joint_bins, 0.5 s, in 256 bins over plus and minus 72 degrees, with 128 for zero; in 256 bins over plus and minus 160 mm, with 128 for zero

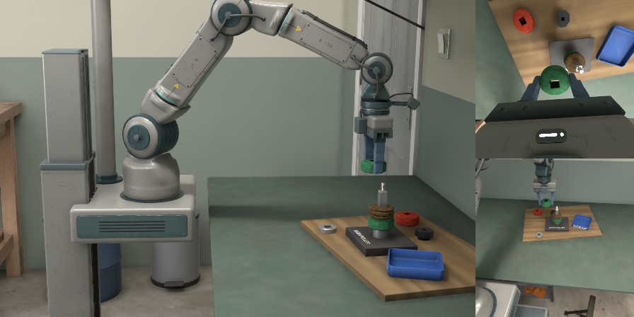R joints 28 32 11 85 -6 63 -21, 591 -195 188, 1 0 -100, 9 -100 1, 57. Torso joints 480. Base. Camera 193 -1747 549, 5 98 -22, 100 -5 0

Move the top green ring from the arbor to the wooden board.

115 133 127 149 126 103 143 120 129 128 128 128
